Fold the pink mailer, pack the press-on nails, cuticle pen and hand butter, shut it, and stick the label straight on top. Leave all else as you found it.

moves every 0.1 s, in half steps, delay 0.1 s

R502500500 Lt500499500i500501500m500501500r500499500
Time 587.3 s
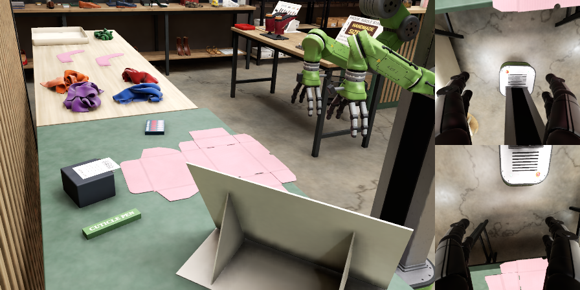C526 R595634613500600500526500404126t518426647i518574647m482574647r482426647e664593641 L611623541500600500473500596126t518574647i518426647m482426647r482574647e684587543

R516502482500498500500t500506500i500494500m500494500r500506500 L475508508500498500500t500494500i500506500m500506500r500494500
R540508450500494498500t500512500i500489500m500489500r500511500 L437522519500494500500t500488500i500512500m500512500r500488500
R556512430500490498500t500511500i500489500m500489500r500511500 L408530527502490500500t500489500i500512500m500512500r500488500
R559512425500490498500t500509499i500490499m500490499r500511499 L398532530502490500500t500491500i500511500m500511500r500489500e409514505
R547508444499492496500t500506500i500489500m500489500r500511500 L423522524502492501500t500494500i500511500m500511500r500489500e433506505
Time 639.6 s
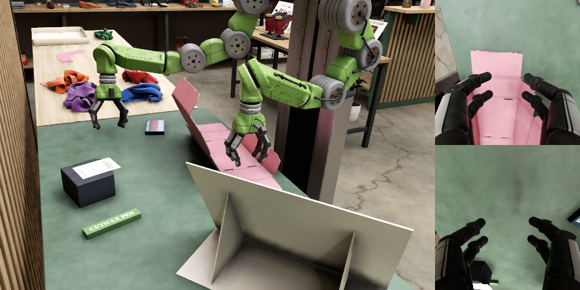C526 R408648583502597475586512550075t518454647i518545647m482545647r482455647e484590613 L529638506501600502407502464055t518535646i518464647m482465647r482535646e593597543

B475519488
R513490501499500502500 B466526483
R513490501 B459531480
B454535477
B450538475
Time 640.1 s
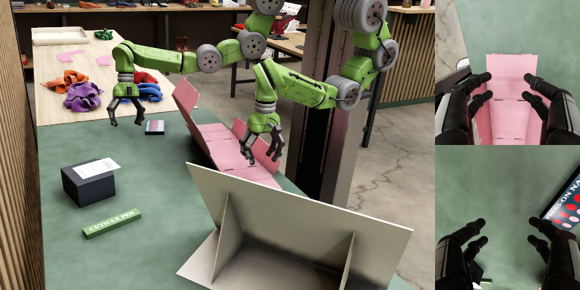C526 R429647593500597474588513546075t518454647i518545647m482545647r482455647e509591620 L545638509501600502405501469055t518535646i518464647m482465647r482535646e613597543

B448540474
B449540475
B451539475
B454536477
B459531479
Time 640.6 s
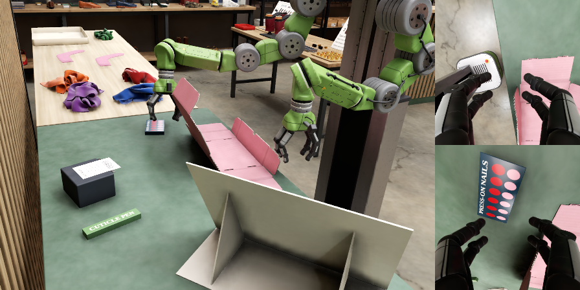C526 R463647607497597474592513537075t518454647i518545647m482545647r482455647e545591626 L571638513501600502402501479055t518535646i518464647m482465647r482535646e641597540

B465526483
B473520487
B483513492
hold
hold
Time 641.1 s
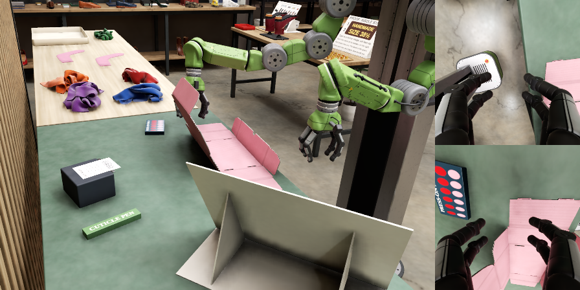C526 R483647613495597474594513532075t518454647i518545647m482545647r482455647e561591628 L586638514501600502401501483055t518535646i518464647m482465647r482535646e654597538

hold
hold
hold
hold
hold
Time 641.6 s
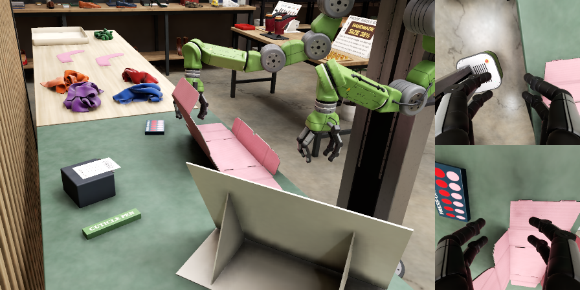C526 R481648613496597474594512532075t518454647i518545647m482545647r482455647e562591628 L585638514501600502401502483055t518535646i518464647m482465647r482535646e654597538

hold
hold
hold
R500500498 L466496522500498500500e474494494
R500500498 L434492542500494500500e446486490
